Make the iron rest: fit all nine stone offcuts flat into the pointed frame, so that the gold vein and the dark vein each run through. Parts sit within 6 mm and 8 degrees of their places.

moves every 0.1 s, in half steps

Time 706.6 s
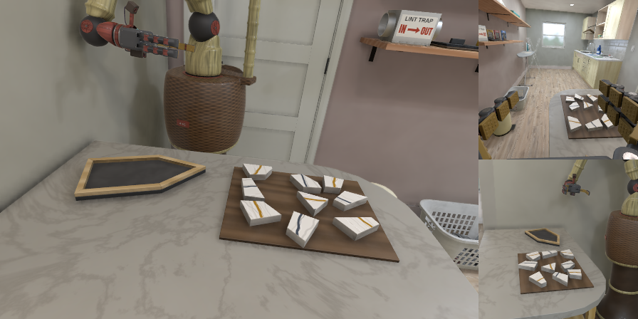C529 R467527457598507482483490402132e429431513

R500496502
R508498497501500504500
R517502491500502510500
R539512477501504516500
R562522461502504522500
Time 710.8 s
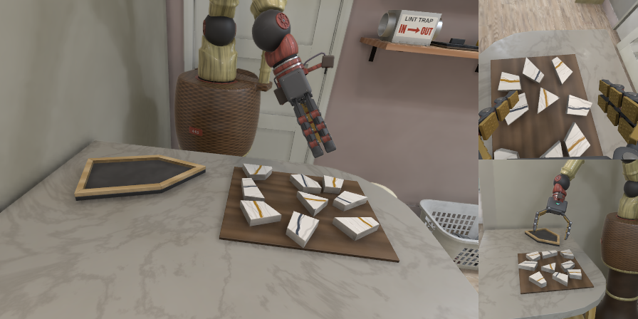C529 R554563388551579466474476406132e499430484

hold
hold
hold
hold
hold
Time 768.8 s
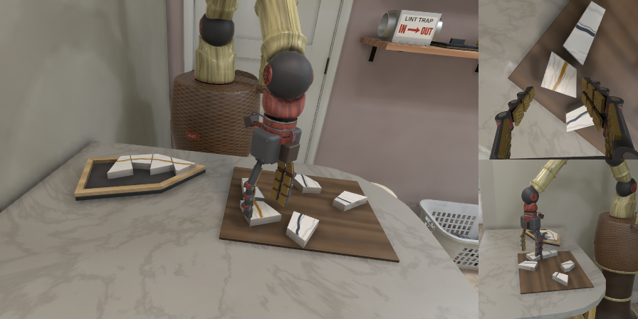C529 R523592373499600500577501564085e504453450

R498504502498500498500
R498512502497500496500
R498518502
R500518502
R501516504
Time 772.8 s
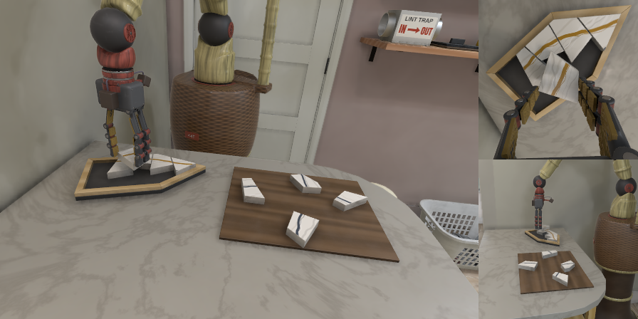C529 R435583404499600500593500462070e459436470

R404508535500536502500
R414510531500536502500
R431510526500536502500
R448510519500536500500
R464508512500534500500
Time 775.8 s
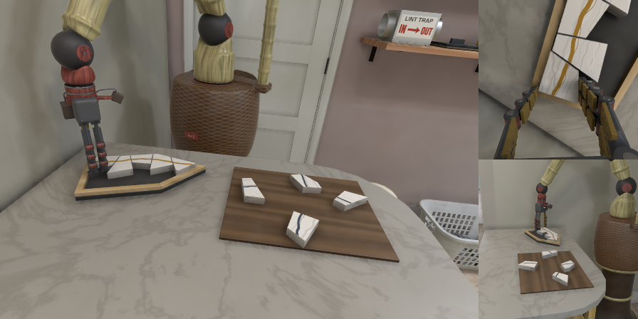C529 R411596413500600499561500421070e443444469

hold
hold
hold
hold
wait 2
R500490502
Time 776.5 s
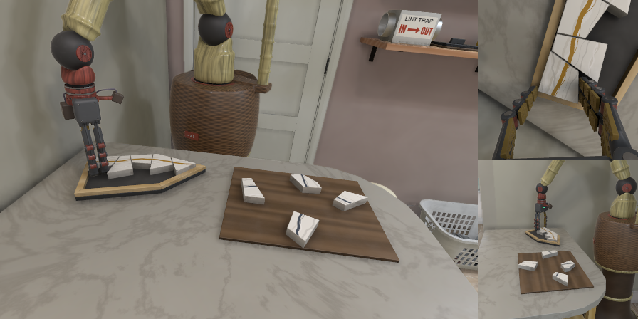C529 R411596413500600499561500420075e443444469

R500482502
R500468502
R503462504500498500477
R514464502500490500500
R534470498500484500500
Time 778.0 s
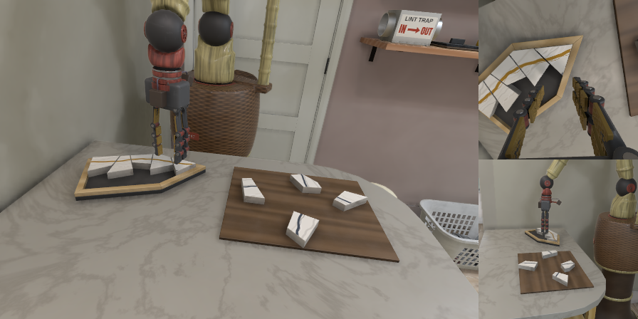C529 R466582407499600499594501466052e474431473

R610502489500470498500
R610504489500470498500
R610508489500470498500
R608510490499468496500
R600514491499468496500
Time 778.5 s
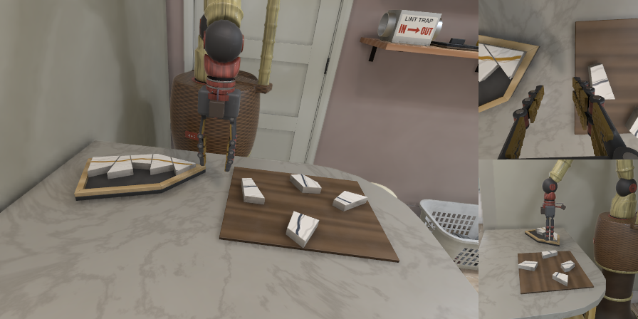C529 R496584404499600499600501494052e489434470

R588516491500470498500
R570518494500470498500
R554516495500470498500
R536514498500470498500
R524510498500472498500
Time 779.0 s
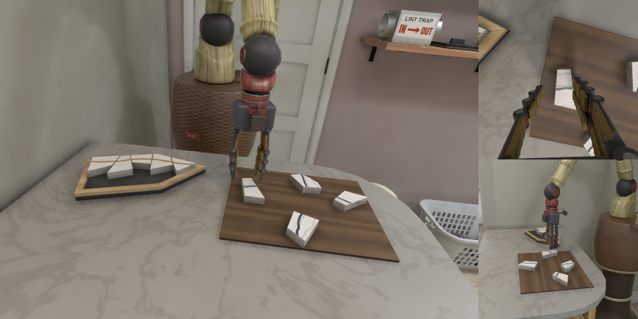C529 R514589401500600500598500522052e498438466

R512504500500480498500
R505500503500490498500
hold
R500498502
hold
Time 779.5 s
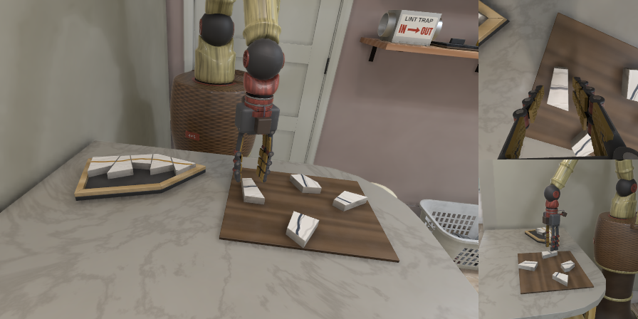C529 R516590401501600500595500531052e499439465

hold
R500504502
R500514502
R500522502
R500524502
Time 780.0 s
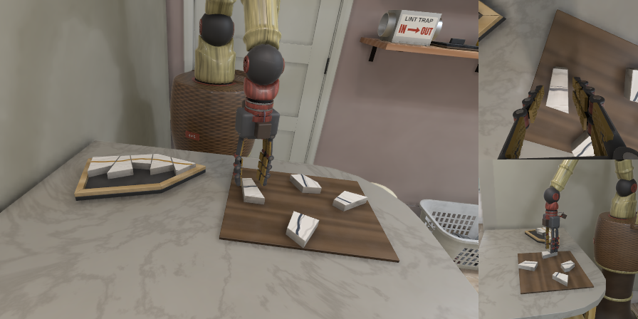C529 R516593401501600500595500531052e500442464

R498520502498498500500
R498512502
R499504504
hold
hold
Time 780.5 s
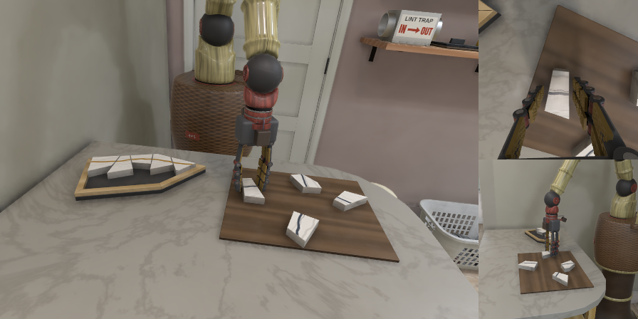C529 R516598401500600499595500532052e501444462

R498496502500500500482
hold
hold
hold
hold
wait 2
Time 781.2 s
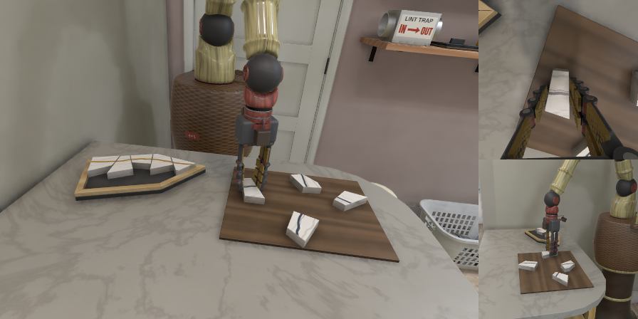C529 R516597401500600499595500532039e500444462

hold
R500496502500500500493
R500496502500500500504
hold
hold
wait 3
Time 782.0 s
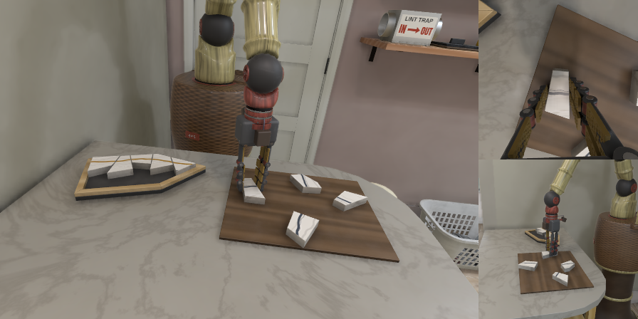C529 R517597401500600499595500532038e501444462

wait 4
R497496505
hold
hold
hold
R500488502
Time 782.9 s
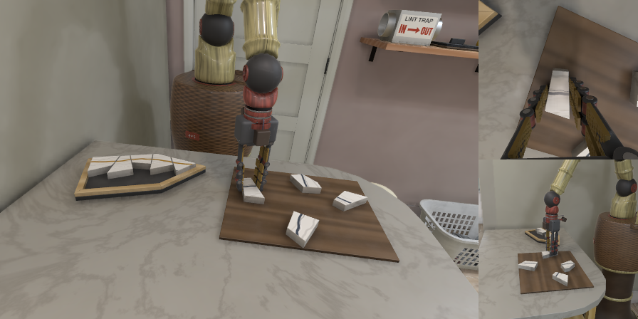C529 R516597401500600499595500532038e500444462

R500478502
R498462500
R496454503500502500500
R494460503500512500500
R490476504500522500500
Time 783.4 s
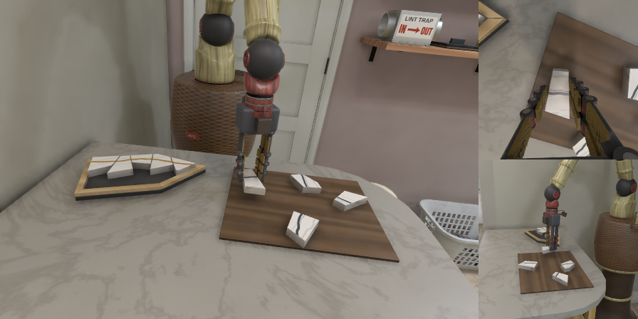C529 R516590401500600499596500529038e499439466

R480482501500530500500
R472480503500536500500
R468478503500538500500
R466480504498538500500
R466482504498538500500
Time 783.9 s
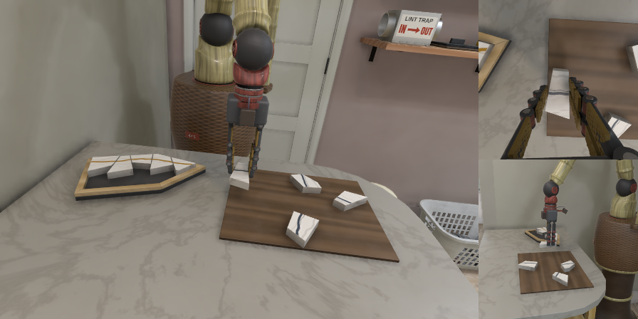C529 R509586401500600499600500496038e495436468

R466486506500538502500
R466488504500538502500
R464488504500538500500
R462488504500540500500
R464488504500538500500
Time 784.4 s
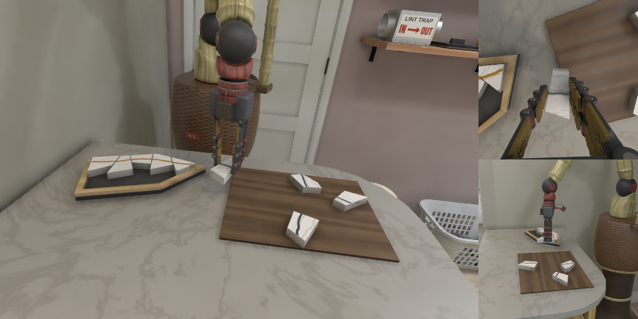C529 R499583402500600499592500461038e490434470

R464490504500538502500
R466492504500538502500
R464492504498538500500
R464492504498538500500
R463492506500538500500
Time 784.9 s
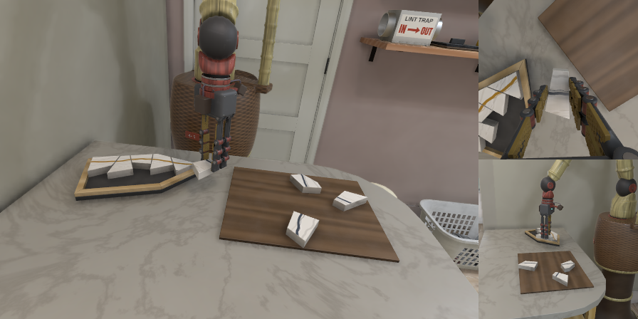C529 R491582402500600499574500433038e486433471

R465494506500538502500
R464494504500538502500
R464494504500538500500
R464494504498538500500
R464496504498540502500
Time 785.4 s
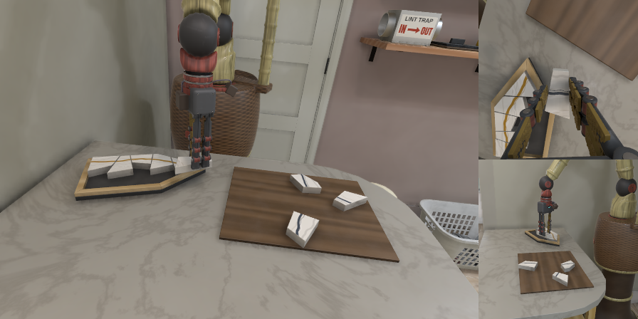C529 R480582403499600500543500409038e481433471

R464496504500540502500
R464496504500538500500
R464498504500538500500
R464498504500538502500
R464498504500538502500
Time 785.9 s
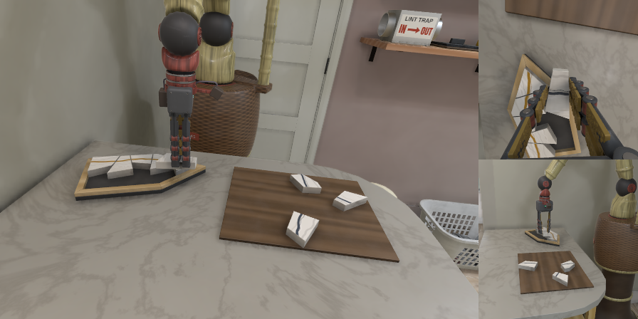C529 R471582403499600501507501400038e477433471

R464498504498538500500
R465498506498538500500
R465498506500538500500
R464500504500538502500
R464502504500538502500
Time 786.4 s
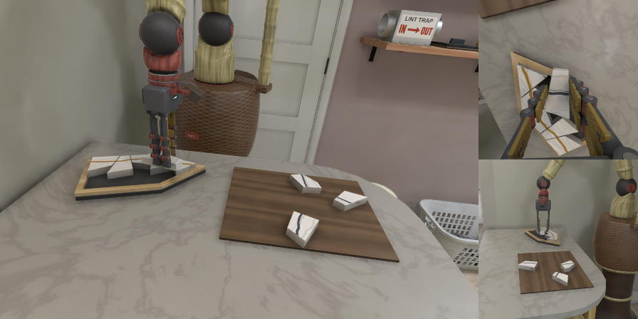C529 R461583404499600501471500404038e472434471

R464502504498538500500
R464502504498538500500
R464502504500538502500
R466504504500538502500
R468508503500538500500
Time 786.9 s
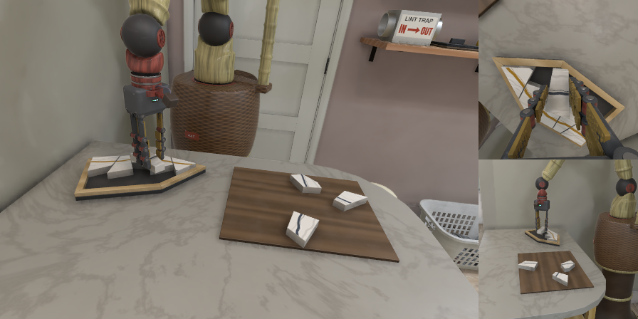C529 R452585404499600501439500421038e467435470

R470508505500538500500
R477506506500538502500
R483504505498538502500
R489504504498538500500
R492502503500536500500
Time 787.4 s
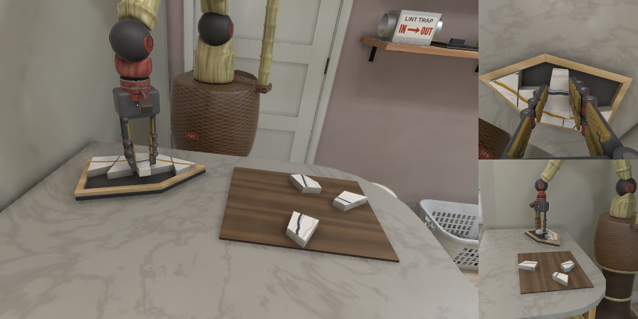C529 R446588404499600501415500448038e464437469

R494500501500526500500
R496498501500514500500
hold
hold
R497500507498500500500
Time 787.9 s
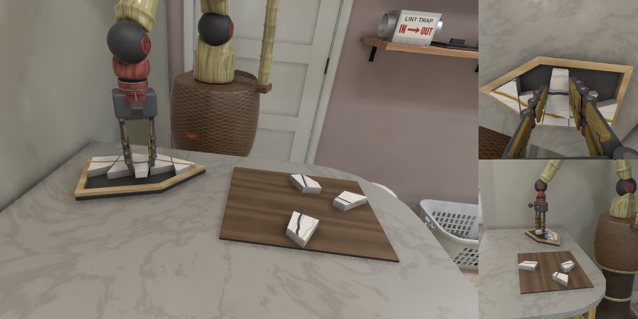C529 R445588404500600501409500459038e463438468

R495506509496500499500
R497514507
R498518502
R500520502
R500516502
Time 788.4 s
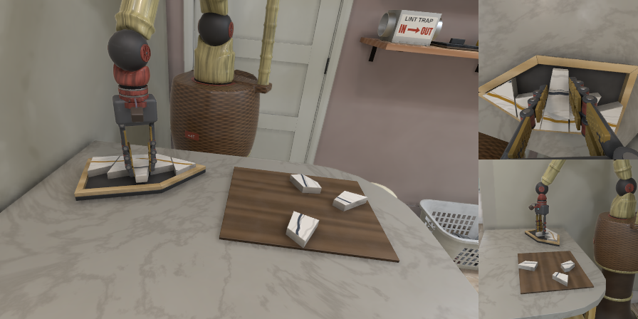C529 R445593405500600499409500459038e462440466

R498510502
R499506504
hold
R500500502500500500510
R500498502500500500505
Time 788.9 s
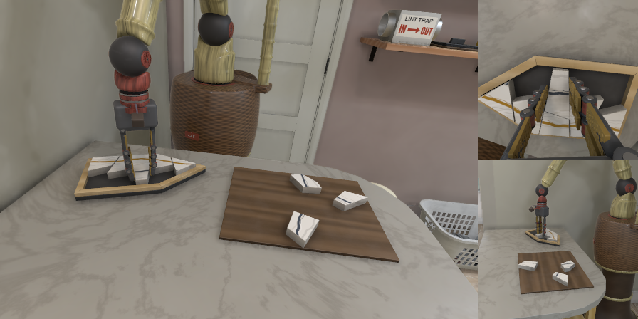C529 R445596405500600499409500459038e462442465

hold
hold
hold
hold
hold
hold
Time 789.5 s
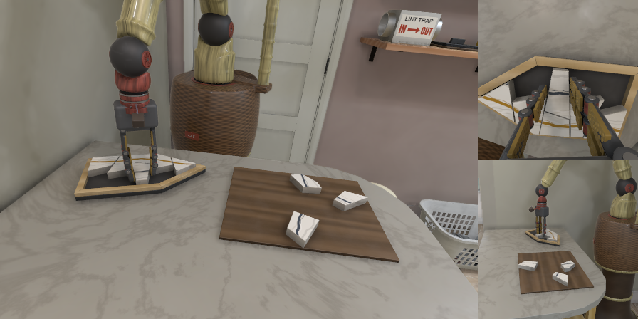C529 R445596405500600499409500459042e462442465

hold
hold
R498490502
R498482502
R498470502
R503462504500498500513
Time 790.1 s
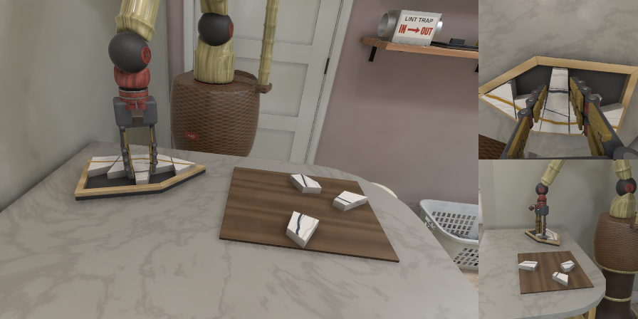C529 R445593405500600499409500459043e462440467

R514464502500490500500
R532472499500482500500
R562476497500476500500
R588474495500472500500
R603476495500468500500
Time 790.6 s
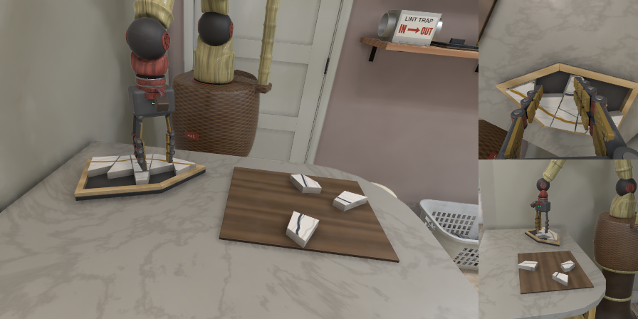C529 R455586404500600499415499447057e470435470

R605482494500468500500
R603486495500468498500
R601488495500468498500
R603490495500468498500
R605492494500468498500
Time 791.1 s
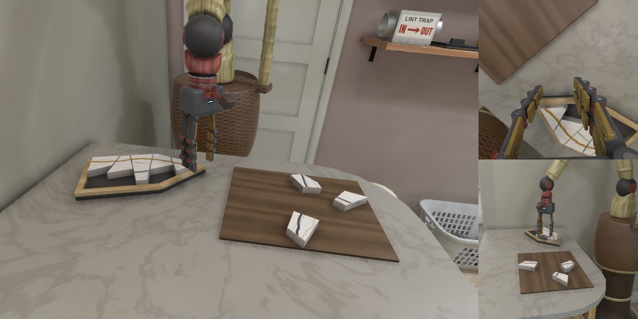C529 R486582402499600499437499422056e484433471

R605494494500468498500
R602494493500468498500
R602496493500468498500
R605498494502468498500
R605500494502468498500
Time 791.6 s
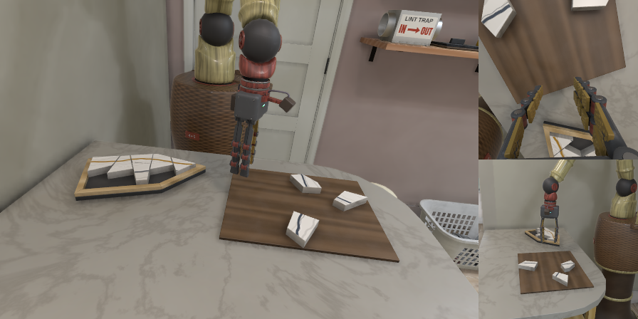C529 R515582399499600499463499407056e498436469

R604500492499468496500
R603502495499468496500
R603502495500468498500
R605506494500468498500
R605508494500468498500
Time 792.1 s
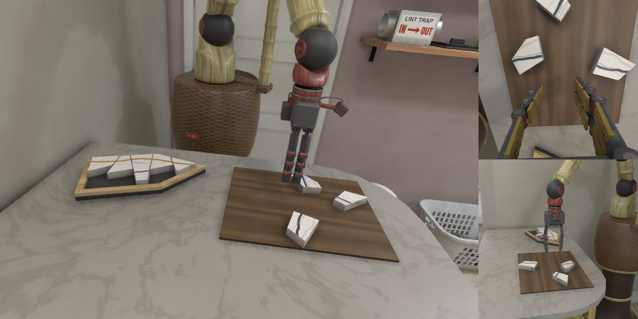C529 R544583397500600500493500400056e512441467

R602510493500468498500
R600510493500468498500
R592512494500468498500
R581514496500468498500
R565514499499470496500
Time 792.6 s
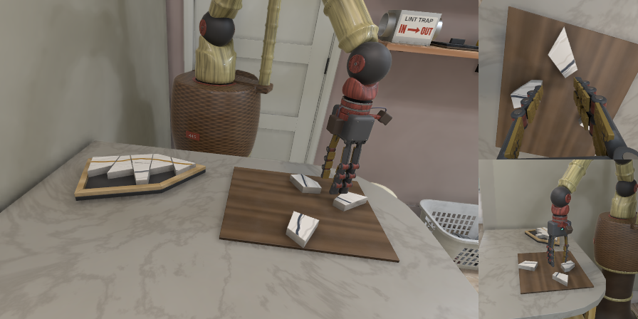C529 R570587395500600500523500403056e527450464

R550512497499470496500
R532510499500468498500
R520508501500470498500
R513502502498480498500
R505500503498490500500
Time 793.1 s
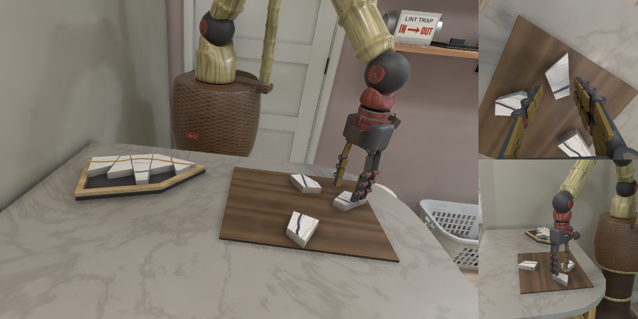C529 R579590394501600500547499412056e531455462

R501498504500496500500
hold
hold
hold
R498504502
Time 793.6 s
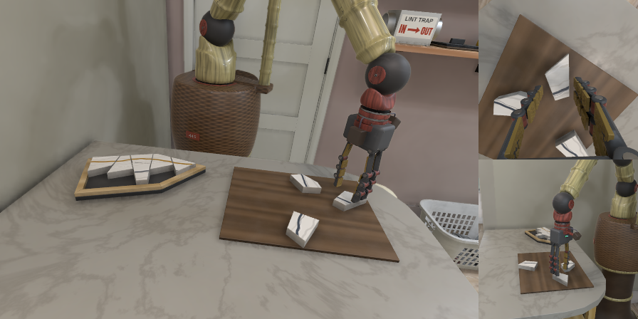C529 R579591394501600500549500413056e532455462

R498512502498500500500
R498520502
R500522502
R498518502
R498512502
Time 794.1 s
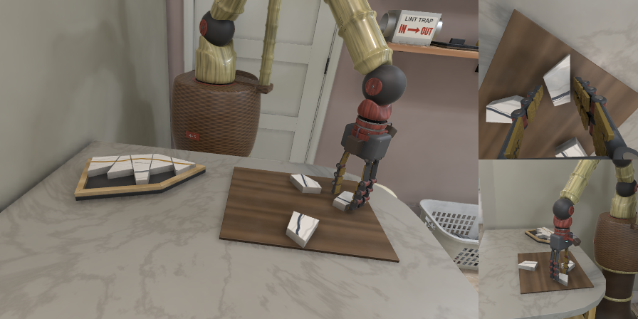C529 R579597394501600499549499413056e533459461

hold
R498498502
R500494502500500498482
hold
R498496502
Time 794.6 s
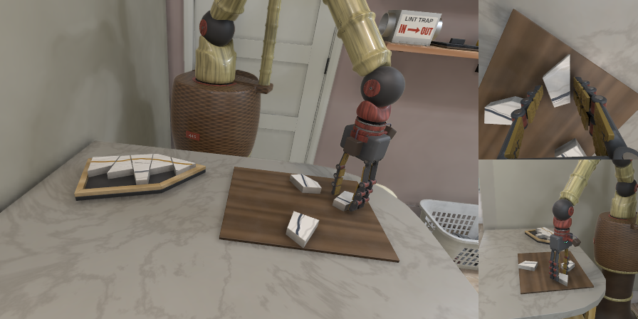C529 R579597394501600499549499413056e533459460

hold
hold
hold
hold
hold
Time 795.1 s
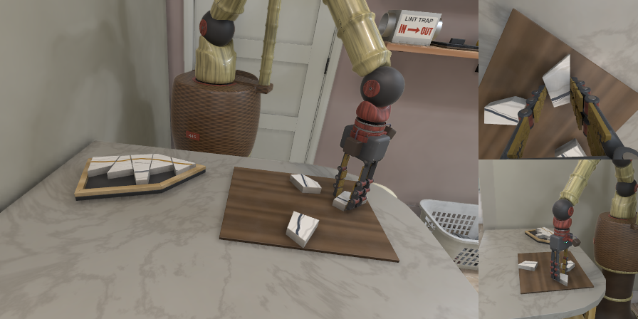C529 R579597394501600499549499413042e533459460

hold
R498496502500500500495
hold
hold
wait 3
R499488504
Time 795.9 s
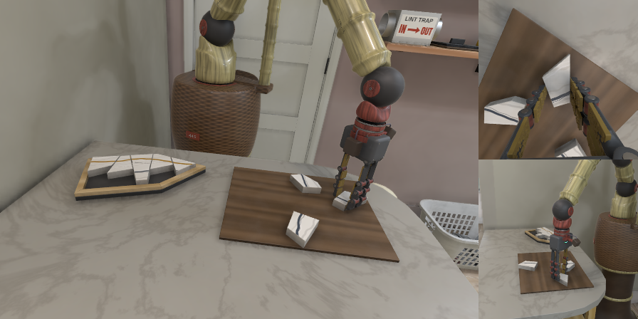C529 R579597394501600499549499413042e533459460

R499478504
R500462502
R496454503
R480458501500496502500
R458470503500490502500
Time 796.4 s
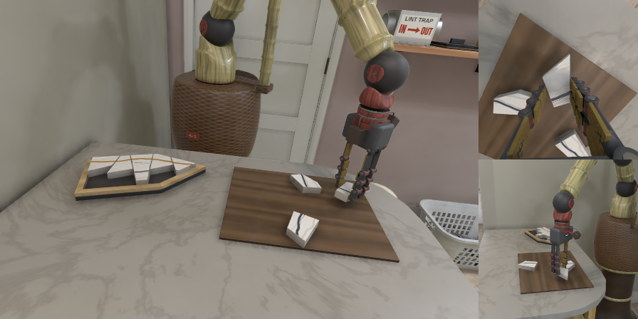C529 R578589394501600499550499413042e531454463

R430476504500486502500
R405474502500484500500
R393474502500482500500
R391478504500482500500
R395484504500482502500
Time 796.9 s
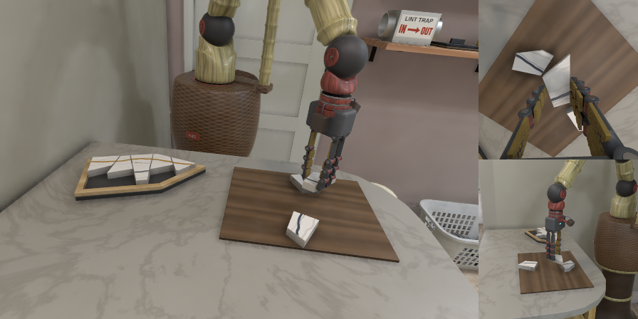C529 R553584394501600499563499422042e517445465

R395486502500482502500
R395488502500482502500
R393490502500484502500
R391490504500484502500
R393490504500482500500
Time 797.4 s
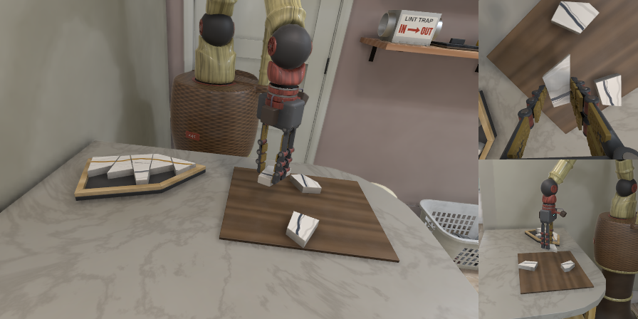C529 R524582394501600499574499433042e502439466

R393492502500482500500
R393494502500482502500
R393494502500482502500
R393494504500482502500
R393496502500482502500
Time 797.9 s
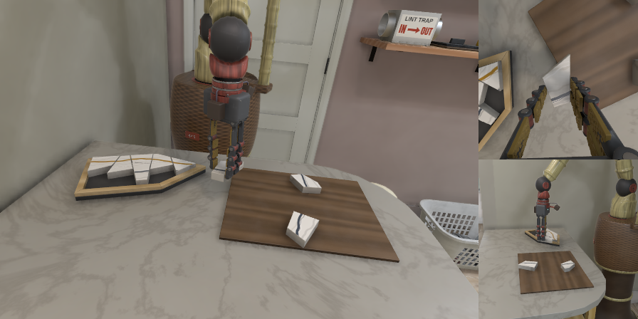C529 R495582394501600500585499447042e488436467

R393498502500484502500
R393498502500484500500
R393498504500482500500
R393500504498482502500
R393500502498482502500
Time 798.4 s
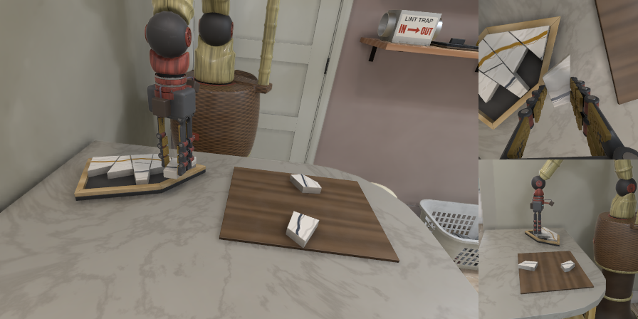C529 R466582394501600499592499462042e474437467

R393502502500482502500
R393502502500484502500
R393504502500484500500
R395506502500482500500
R403508502498482502500
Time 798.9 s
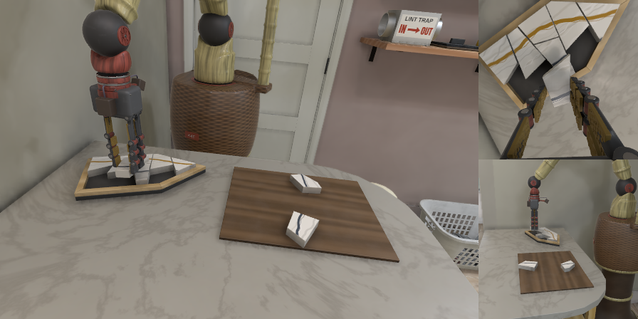C529 R440584395502600500597498476042e459440465

R415508502498482502500
R431508502500482502500
R445508501500484502500
R462506502500484500500
R476502502498484500500
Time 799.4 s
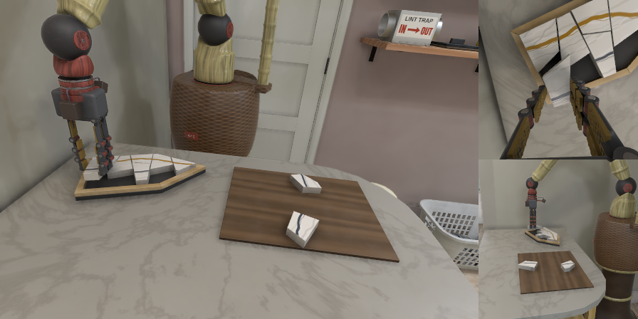C529 R420588395501600500600499494042e450445464

R486500502498488500500
R492498503500494502500
hold
hold
hold
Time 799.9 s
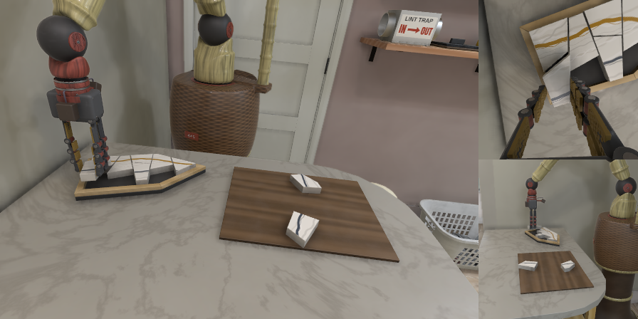C529 R418588395500600500600500499042e449446463

R500496502
hold
R500496502
hold
R500496502
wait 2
R498502502498498500500
R497508505
R499514506
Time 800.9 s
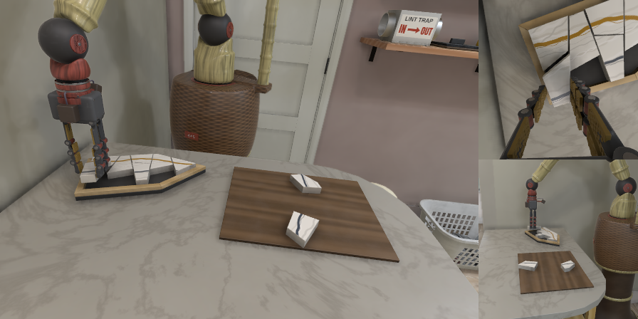C529 R418590395500600499600500500042e449446463

R501518508
R501520506
R501516504
R500510502
R498504500
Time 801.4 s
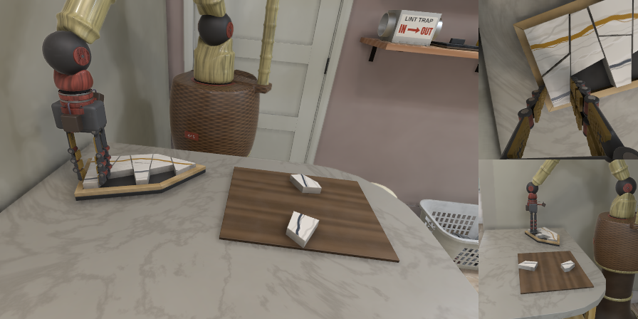C529 R418595395500600499600500500042e448449461

R498500500
R498500502498500500510
R500498502500500500506
R500498502500500500500
hold
